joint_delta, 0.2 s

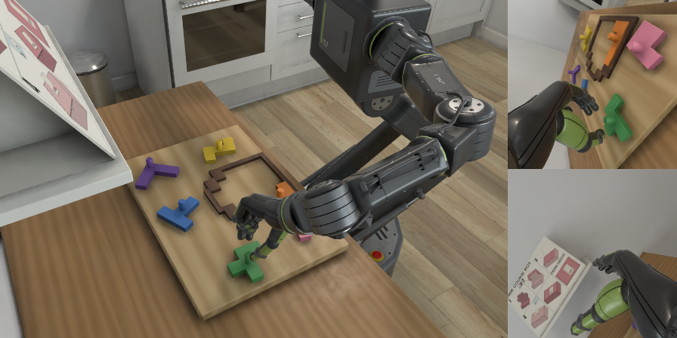R joints 129 26 -95 126 -148 80 14, 460 47 411, 60 80 6, 80 -59 -4, 96, tips 15 -12 123, 21 106 124, 4 106 125, -13 107 122, -28 104 102. L joints 114 74 -121 64 145 -74 -120, 500 489 85, 46 -4 -88, 1 100 -4, 32, tips 15 -23 124, 23 -70 125, 6 -70 125, -10 -40 66, -21 -39 59. Torso joints 286. Camera 679 983 719, -26 -71 -66, -94 34 1

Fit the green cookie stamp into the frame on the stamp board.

L494501500503501505497499t500498500i500502500m500503500r500500500l500500500
